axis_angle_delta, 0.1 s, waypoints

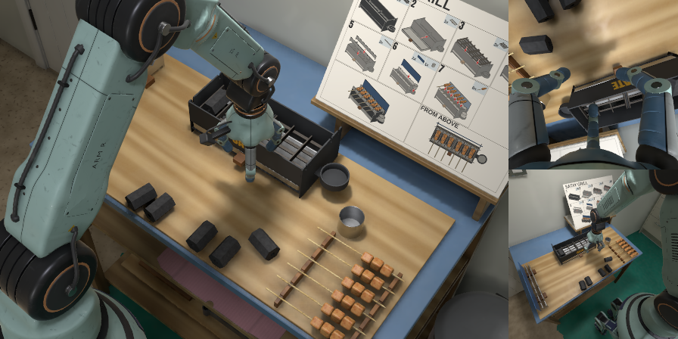R 440 -26 143, 3 4 -100, 80 60 5, 77, tips 0 -46 146, 40 23 146, -40 23 146. Base. Camera -260 -525 1242, 49 34 -80, 58 -82 0

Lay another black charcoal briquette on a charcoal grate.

position: -5.0 -8.6 -4.5; rotation: 0.05 0.23 0.97 4.4; gripper: 7.7; thumb: 0.0 0.0 0.0; index: 0.0 0.0 0.0; middle: 0.0 0.0 0.0
base: 0.0 0.0 0.0
